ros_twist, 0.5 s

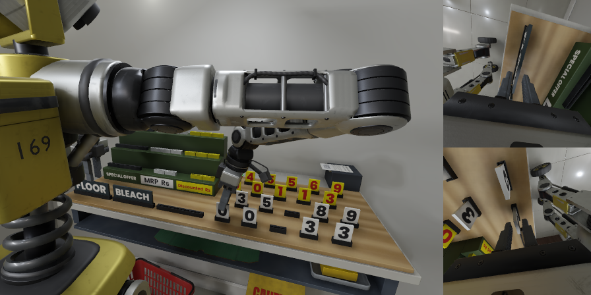R 250 -299 72, 4 26 -97, -98 18 0, 22. L 329 157 93, 0 0 -100, 98 -17 0, 22. Base. Camera -298 -344 399, 96 10 -28, 11 -99 2

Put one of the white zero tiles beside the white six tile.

right_twist: {linear: {x: 0.000, y: 0.000, z: -0.012}, angular: {x: 0.00, y: 0.00, z: 0.00}}
right_gripper: {position: 0.000}
left_twist: {linear: {x: 0.000, y: 0.000, z: 0.000}, angular: {x: 0.00, y: 0.00, z: 0.00}}
left_gripper: {position: 0.022}
cmd_vel: {linear: {x: 0.000, y: 0.000}, angular: {z: 0.000}}
